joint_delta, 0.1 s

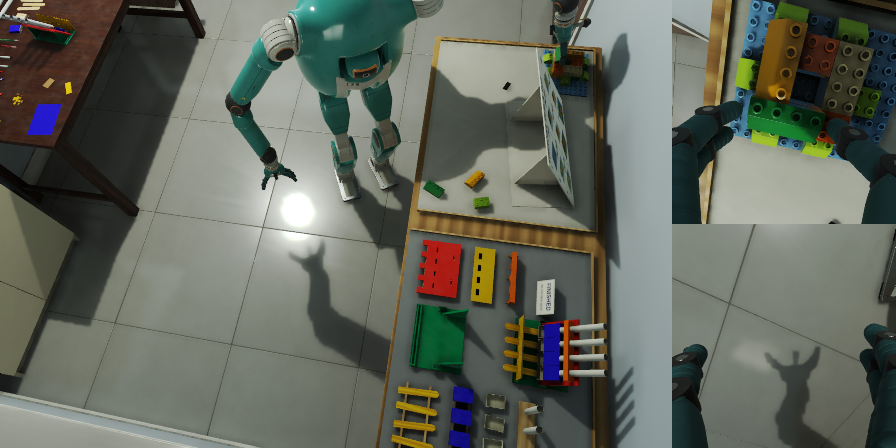R joints 8 44 -59 58 -150 17 131, 72 -418 339, 0 -1 -100, 1 100 -1, 126, tips 0 -75 146, 12 74 147, -12 74 147. L joints 110 135 -119 101 -91 60 -32, 235 695 860, 5 21 -98, 94 -34 -3, 75, tips 0 45 146, 12 -43 149, -12 -51 147. Torso joints 426. Base. Camera 1255 -310 2304, -41 3 -91, 30 95 -10

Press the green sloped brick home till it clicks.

Ri500500500m500500500 L493510535490523538472509t500504499i500493498m500500500 B500500500
